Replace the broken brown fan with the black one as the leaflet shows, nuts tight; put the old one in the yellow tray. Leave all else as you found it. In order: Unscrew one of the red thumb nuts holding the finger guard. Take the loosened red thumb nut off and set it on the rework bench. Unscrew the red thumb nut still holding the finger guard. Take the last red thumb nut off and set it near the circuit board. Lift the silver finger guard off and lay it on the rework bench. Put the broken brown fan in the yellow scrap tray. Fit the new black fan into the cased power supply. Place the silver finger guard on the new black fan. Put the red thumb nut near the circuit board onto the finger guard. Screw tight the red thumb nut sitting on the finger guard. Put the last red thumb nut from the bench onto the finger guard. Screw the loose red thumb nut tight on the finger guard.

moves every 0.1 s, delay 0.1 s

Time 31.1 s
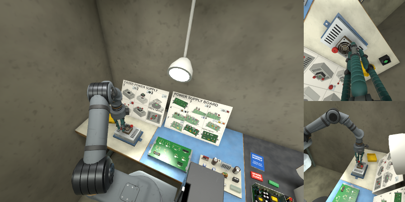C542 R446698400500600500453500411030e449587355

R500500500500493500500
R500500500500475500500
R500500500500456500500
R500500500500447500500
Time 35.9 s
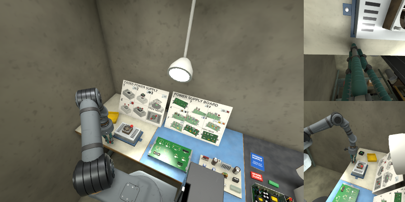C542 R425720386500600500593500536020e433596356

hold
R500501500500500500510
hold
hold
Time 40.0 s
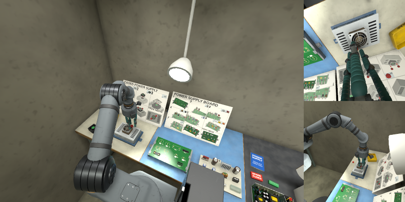C542 R464699406500600500400500501027e459591358

R500500500500477500500
R500500500500456500500
R500500500500445500500
R501500500500444500490
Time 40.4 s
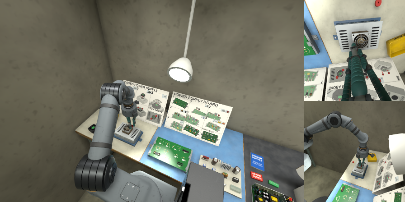C542 R463699406499600500409499459020e460589360

R501500500500444500500
R501500500501444500500
R501500500501444500500
R501500500500444500500
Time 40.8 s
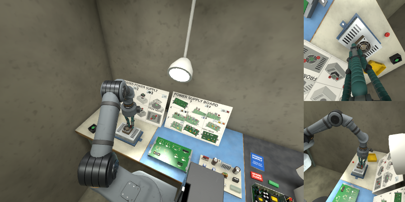C542 R463699406500600500460500408020e460588361

R501500500500444500500e501499501
R501500500500444500500
R501500500500444500500
R501500500500445500500
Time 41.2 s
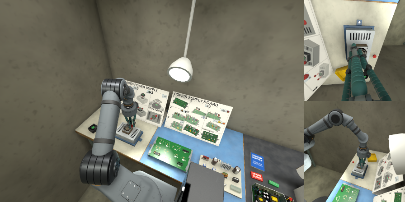C542 R463699406500600500551500414020e461586362

R501500500500445500500
R501500500500444500500
R501500500500444500500
R501500500500444500500
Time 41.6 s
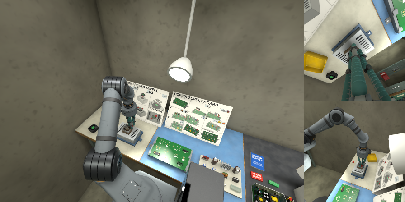C542 R463699406500600500595500470020e461584363

R501500500500444501500
R501500500500444501500
R501500500500444500500
R501500500501444500500
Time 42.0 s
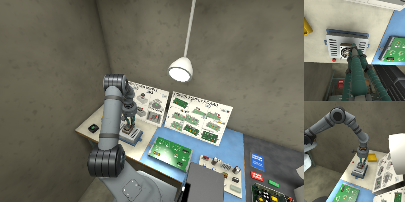C542 R463699406499600500580501559020e463582366

R501500500501444500500
R501500500500444500500
R501500500500444500500
R501500500500444500500
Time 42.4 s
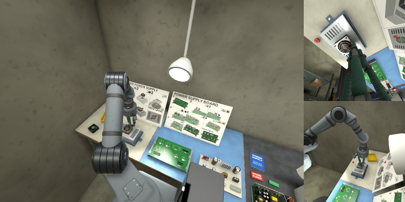C542 R463699406499600500520500598020e464581367

R501500500501444500500
R501500500501444500500
R501500500500444500500
R501500500500448500500
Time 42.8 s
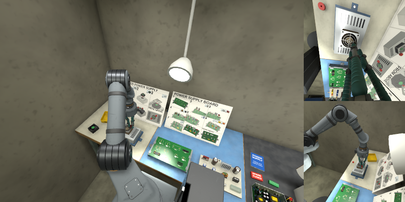C542 R463699406499600500440500580020e465579368

R501500500501468500500
R501500500500488500500
hold
hold
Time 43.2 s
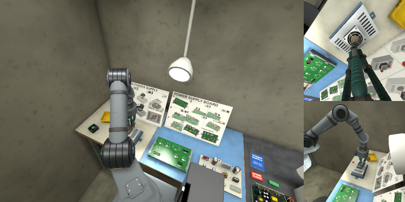C542 R463699406499600500409499541020e466579370

R501500500500503500510
R501500500500508500500
R501500500500527499500
R499500500500546499500
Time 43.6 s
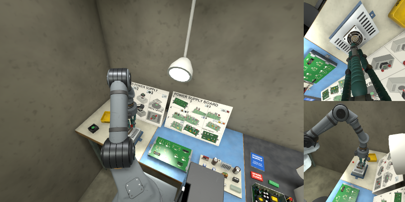C542 R464699406499600500413499550030e465579369

R499500500500554500500
R499500500500555500500
R500500500499556500500e495505494
R500500500499556500500
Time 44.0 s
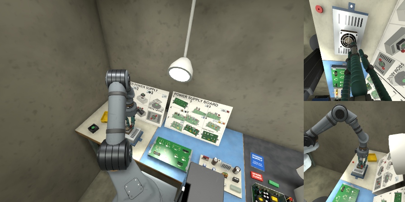C542 R463699406499600500475500597030e464580367

R500500500500556500500
R500500500500556500500
R500500500500556500500
R500500500500556500500
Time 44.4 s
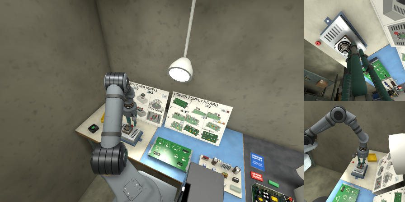C542 R464699406499600500547501588030e463582366

R500500500500556500500
R500500500499556500500
R500500500499555500500
R500500500500555499500
